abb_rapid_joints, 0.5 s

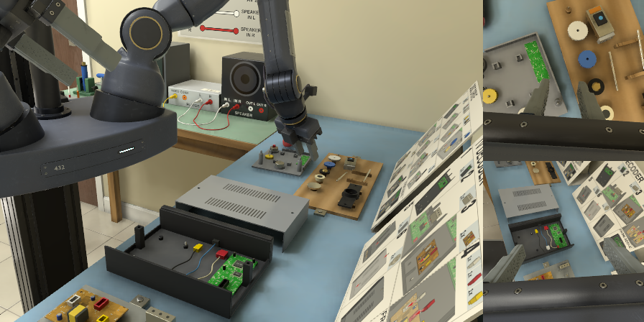R joints -17 5 -22 114 37 54 56, 416 -130 363, 24 70 -67, 95 -3 30, 110. L joints 53 39 13 119 64 -45 147, 315 517 59, 4 52 -85, 100 -8 0, 39. Torso joints 577. Base. Camera 883 -364 454, -62 68 -38, 73 69 4
T_ROB_R: MoveAbsJ [-16.6,5.3,-22.5,114.1,36.6,54.2,56.0], vmax, fine, tool0;
T_ROB_R: g_MoveTo 110.0;
T_ROB_L: MoveAbsJ [52.5,39.2,12.8,119.1,63.9,-44.5,147.2], vmax, fine, tool0;
T_ROB_L: g_MoveTo 39.0;
Set_torso [576.7];
Set_base [0.0,0.0,0.0];

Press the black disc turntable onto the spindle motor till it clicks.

T_ROB_R: MoveAbsJ [-16.6,5.1,-22.5,114.1,36.4,54.3,56.2], vmax, fine, tool0;
T_ROB_L: MoveAbsJ [50.7,41.5,13.9,113.2,62.9,-40.7,136.4], vmax, fine, tool0;
Set_torso [575.7];
